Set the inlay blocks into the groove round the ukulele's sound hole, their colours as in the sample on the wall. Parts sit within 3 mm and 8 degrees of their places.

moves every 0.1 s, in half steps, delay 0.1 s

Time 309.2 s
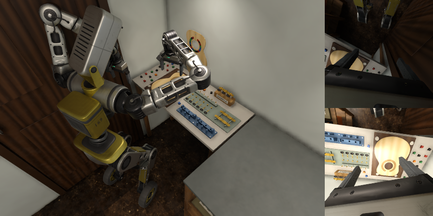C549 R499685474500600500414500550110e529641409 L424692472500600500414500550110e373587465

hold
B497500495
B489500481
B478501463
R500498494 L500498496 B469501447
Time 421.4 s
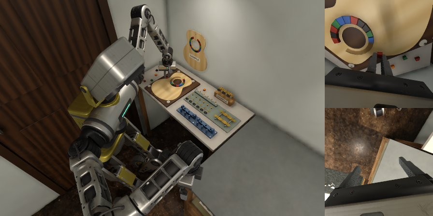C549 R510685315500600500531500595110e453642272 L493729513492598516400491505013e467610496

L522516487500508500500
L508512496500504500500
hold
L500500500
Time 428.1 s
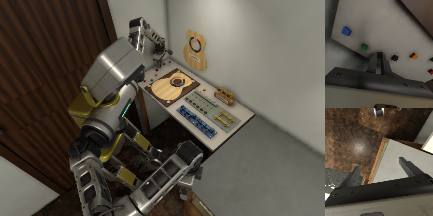C549 R510685315500600500531500595110e453642272 L475736558491599505453500412013e456630510

L511480480498518500500
L519484462498536502500
L527482449498552502500
L534482439498562502500
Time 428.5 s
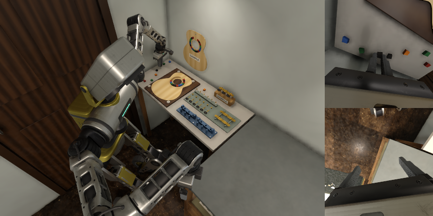C549 R510685315500600500531500595110e453642272 L479731551491599506432499426013e454624507

L536484433498566502500
L536488431498568502500
L536492431498568504500
L536496431498568504500
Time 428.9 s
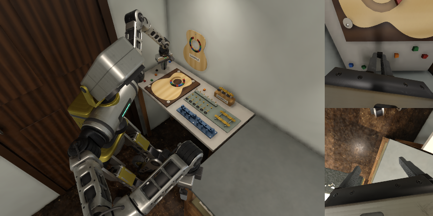C549 R510685315500600500531500595110e453642272 L486729536493599509405496468013e454618504

L536496433498568504500
L536500433500568504500
L536504433500564504500
L529506443500554504500
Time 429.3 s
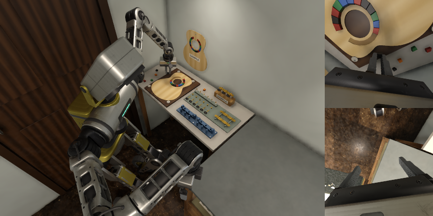C549 R510685315500600500531500595110e453642272 L494728522495599512402493518013e457615502

L521508459500542504500
L513512474500526502500
L506514486498512502500
L504510496
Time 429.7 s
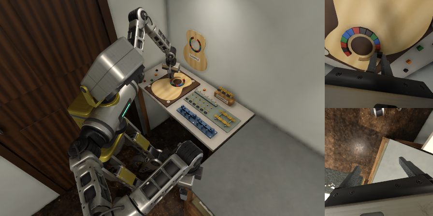C549 R510685315500600500531500595110e453642272 L497731515496599513408491539013e460616502

L502504500500500500500
hold
hold
hold
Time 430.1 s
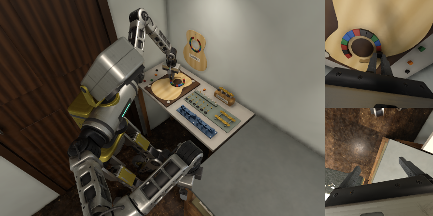C549 R510685315500600500531500595110e453642272 L498731515496599513408491539013e461616502

L500508502
L500518502
L500518500
L502510498
L502504498
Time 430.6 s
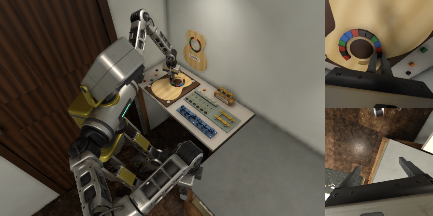C549 R510685315500600500531500595110e453642272 L498734515496599513408491539013e463618503

L504502498
L504502498500502498500
L504502496498502494500
L500504498496500490500
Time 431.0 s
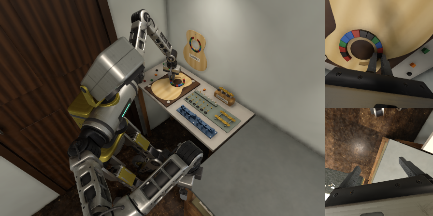C549 R510685315500600500531500595110e453642272 L498735515497599513408492539013e463618503

L498504500494498486500
hold
L498504500
hold
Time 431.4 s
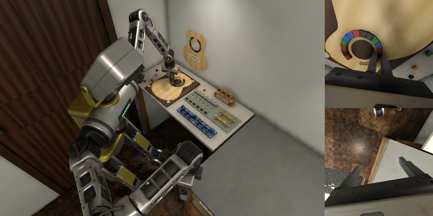C549 R510685315500600500531500595110e453642272 L498735515504599510408500539013e460618503

hold
L500502500498502500510
L500500500498502500509
L500498500500500500500
hold
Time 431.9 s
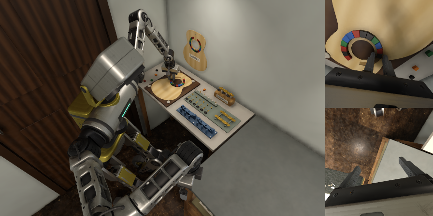C549 R510685315500600500531500595110e453642272 L498735515504599509408500539022e460618503

hold
hold
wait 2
L500488500
L500474504500498500500
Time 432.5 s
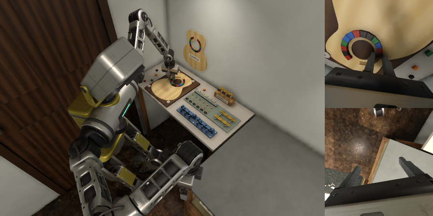C549 R510685315500600500531500595110e453642272 L498735515504599510408500539022e459617503

L500472516500492498500
L497478536500480496500
L494484570500460490500
L495486602498444484500
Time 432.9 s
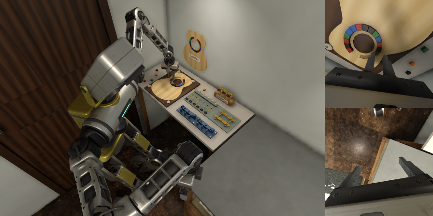C549 R510685315500600500531500595110e453642272 L498729520505599510404502529022e454616503

L493492622496434482500
L493498630496430482500
L493504632497428480500
L493508628495430480500
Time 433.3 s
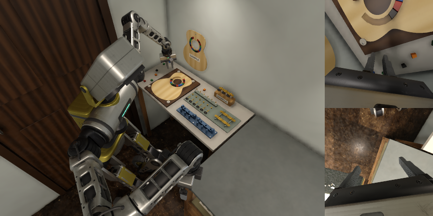C549 R510685315500600500531500595110e453642272 L496728546513598512403515480022e448625508

L493512608494442484500
L496516582496458488500
L497520552498474492500
L497522528500486496500
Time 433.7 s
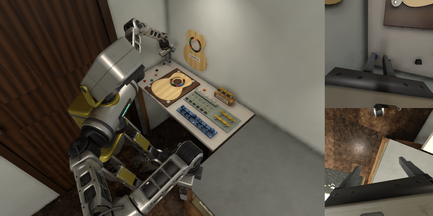C549 R510685315500600500531500595110e453642272 L495731567519597514420524445022e450637512

L500514510502494498500
hold
hold
hold
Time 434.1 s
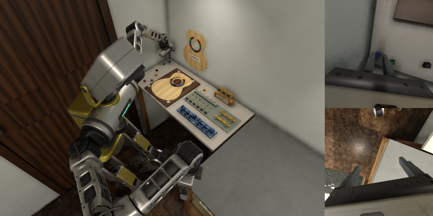C549 R510685315500600500531500595110e453642272 L495733569520597515423525441022e450638513

hold
L502512504500498500500
L506522506500496500500
L508524504
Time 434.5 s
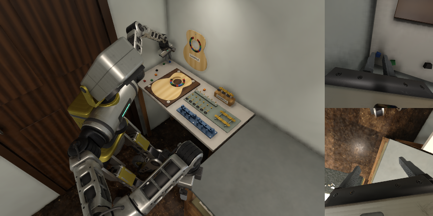C549 R510685315500600500531500595110e453642272 L496735570520597516424525440022e452640513

L504518502
L502510502
hold
L500502502
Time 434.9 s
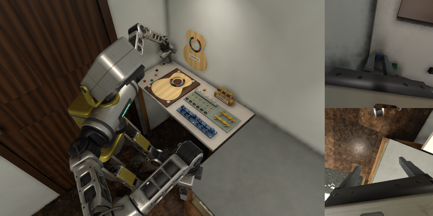C549 R510685315500600500531500595110e453642272 L496738571520597516424525440022e453642514

L500502500500500500478
hold
hold
hold
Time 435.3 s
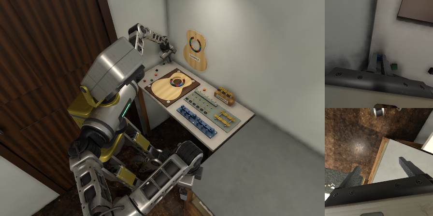C549 R510685315500600500531500595110e453642272 L496738571520597516424525440013e453642514

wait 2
L500486500
L500472498498498500500
L500472492498490500500
L503480480496482500500
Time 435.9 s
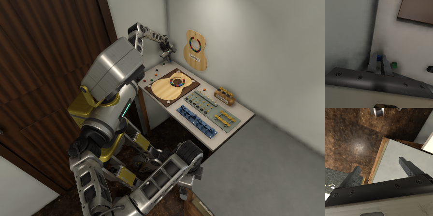C549 R510685315500600500531500595110e453642272 L496734570519597516425525439013e452639513

L503484462492464500500
L503484446488448500500
L504486434486438502500
L506486428486434502500
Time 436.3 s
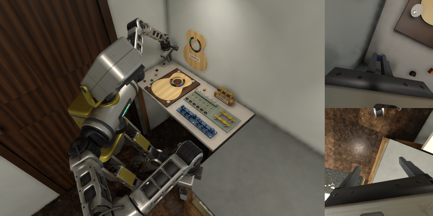C549 R510685315500600500531500595110e453642272 L497731561515598515446520418013e455629509

L506488428488432502500
L506490428490432502500
L504494428490430502500
L504496428492430504500
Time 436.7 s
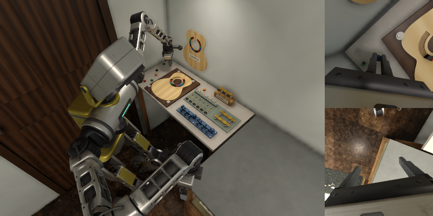C549 R510685315500600500531500595110e453642272 L498728546507599512492512401013e464618503

L506498428494430504500
L506500428496430504500
L506504430496430504500
L506506432498432504500
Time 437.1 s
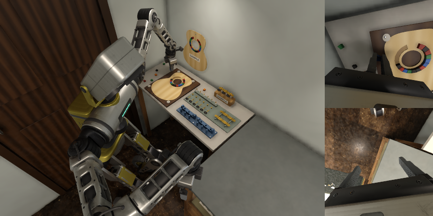C549 R510685315500600500531500595110e453642272 L499728530498600509542509410013e477612494

L503508442498444504500
L503510456500458504500
L503512474500474502500
L500512486500486500500
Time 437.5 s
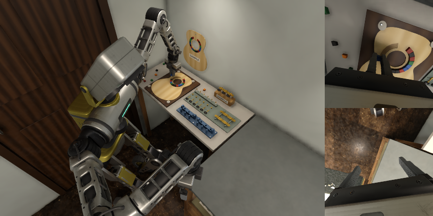C549 R510685315500600500531500595110e453642272 L500730519492599507572511432013e486611488

L500508494500494500500
hold
hold
hold
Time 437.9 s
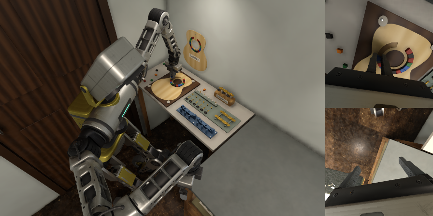C549 R510685315500600500531500595110e453642272 L500732518492599507575511435013e486612488

hold
L500510502
L500518502
L500518500
L500512500
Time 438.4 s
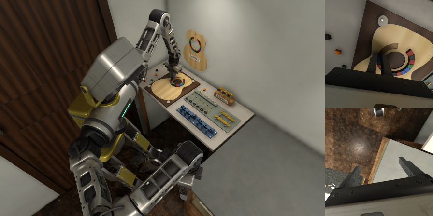C549 R510685315500600500531500595110e453642272 L500734518492599507575511435013e487614489

L502506498
L504502496
L504504496498500498500
L504504496494500494500
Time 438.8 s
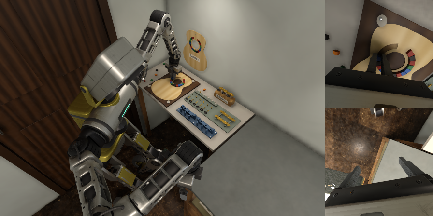C549 R510685315500600500531500595110e453642272 L500735518492599507575510435013e488615489

L500504500492500490500
L498506502490500490500
L498506502494500494500
L498504500498500498500
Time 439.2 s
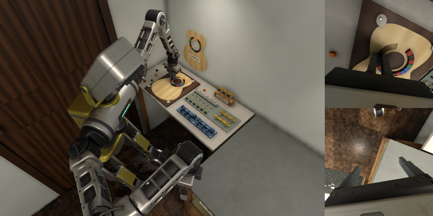C549 R509685315500600500531500595110e453642272 L500735518499600501575502434013e481615494

hold
hold
L500502500500500500512
L500500500
hold
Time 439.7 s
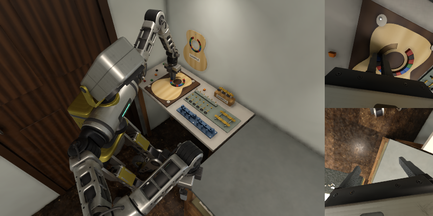C549 R510685315500600500531500595110e453642272 L500735518499600501575502434025e481615494

hold
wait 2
L500486500
L498472500
L486472502
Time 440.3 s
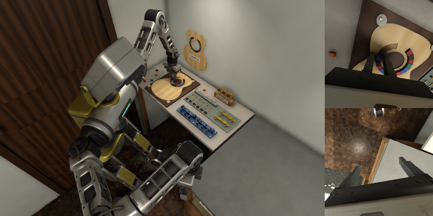C549 R510685315500600500531500595110e453642272 L500733518499600501575502434025e480613493

L466480503498502500500
L434486504498504500500
L406492506500506500500
L388498507500506500500
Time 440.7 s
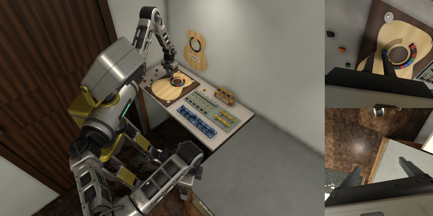C549 R510685315500600500531500595110e453642272 L490729518499600501574501433025e471609493

L384504507498506500500
L400510505498506500500
L424514504500504500500
L452518503500502500500
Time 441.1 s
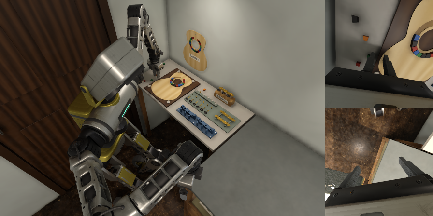C549 R509685315500600500531500595110e453642272 L468730520500600500571500430025e456608497

L476518503
L490512502
hold
L500500500
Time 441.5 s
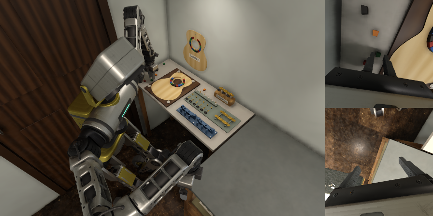C549 R510685315500600500531500595110e453642272 L463734520500600500571500429025e454610498

hold
hold
L500510502500502500500
L500522502
L500524502500502500500
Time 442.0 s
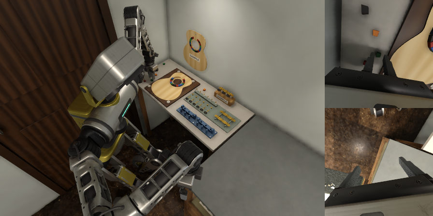C549 R510685315500600500531500595110e453642272 L463735520500600500570500429025e454612500

L500518502
L500510500
L500506500
hold
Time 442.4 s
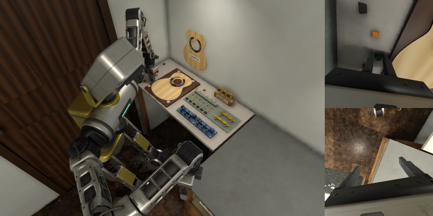C549 R510685315500600500531500595110e453642272 L463738521500600500570500428025e455614501

hold
L500500500500500500475
hold
hold
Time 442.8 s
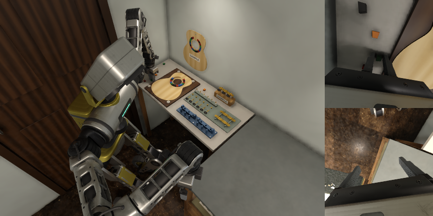C549 R510685315500600500531500595110e453642272 L463739521500600500570500428013e455614501

hold
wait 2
L500486500
L502472500
L516470500502502500500
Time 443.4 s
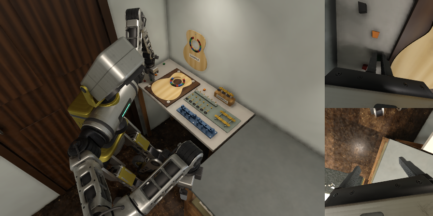C549 R510685315500600500531500595110e453642272 L463737521500600500570500428013e454612500

L536476499502506502500
L570478500504512502500
L602478501504516504500
L622482499506520504500
